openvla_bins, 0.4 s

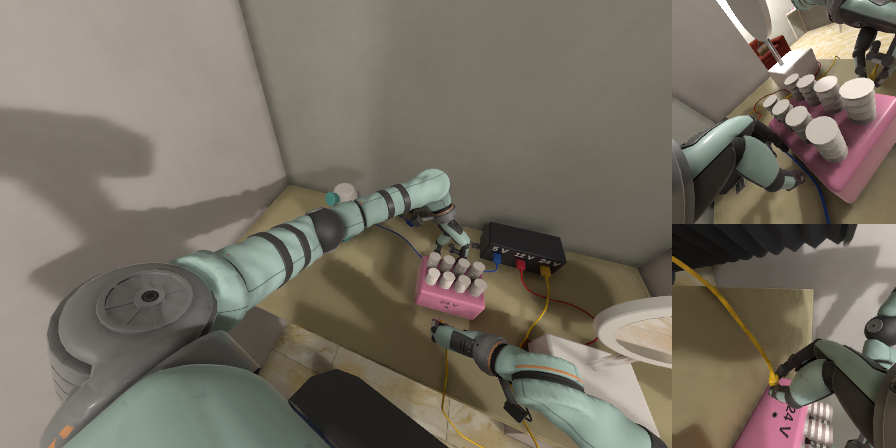R 239 230 505, 24 6 97, -95 -18 24, 0, tips 13 30 104, 18 48 106, 6 38 53. L 297 90 599, -3 78 63, -85 -35 40, 18, tips 12 -18 105, 13 -61 105, 6 -36 62. Base. Head 35 42. Camera 1385, -6 -68 -73

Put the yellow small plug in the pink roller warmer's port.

131 127 130 130 131 132 0 129 129 128 128 127 127 128 128 128 128 128 128 128 128 128 59 128 128 128 128 128 129 128 128 128 128 128 128 128 128
